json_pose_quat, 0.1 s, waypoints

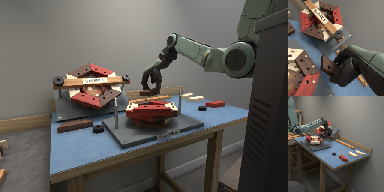R 470 350 128, 1 0 -100, 52 85 0, 38, tips 20 28 149, 31 85 150, 8 85 150, -13 50 68. Base. Camera -355 251 281, 96 17 -22, 17 -99 -1
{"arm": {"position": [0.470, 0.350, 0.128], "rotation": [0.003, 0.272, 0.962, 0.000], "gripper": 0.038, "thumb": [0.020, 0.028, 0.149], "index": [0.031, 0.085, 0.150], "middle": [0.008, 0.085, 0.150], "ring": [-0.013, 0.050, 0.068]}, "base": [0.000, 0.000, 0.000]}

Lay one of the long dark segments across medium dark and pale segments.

{"arm": {"position": [0.407, 0.390, 0.139], "rotation": [-0.002, 0.225, 0.974, -0.001], "gripper": 0.024, "thumb": [0.024, 0.068, 0.134], "index": [0.028, 0.064, 0.144], "middle": [0.007, 0.064, 0.142], "ring": [-0.014, 0.051, 0.067]}}
